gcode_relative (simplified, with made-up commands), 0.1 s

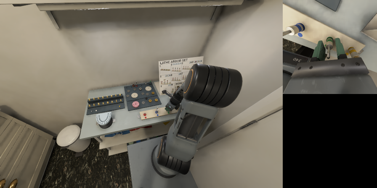R 357 -156 52, 16 11 -98, 56 -83 0, 32. Base. Camera 17 147 664, 65 -16 -75, -24 -97 0

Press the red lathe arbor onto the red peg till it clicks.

G91 G1 X0.4 Y-0.1 Z21.2
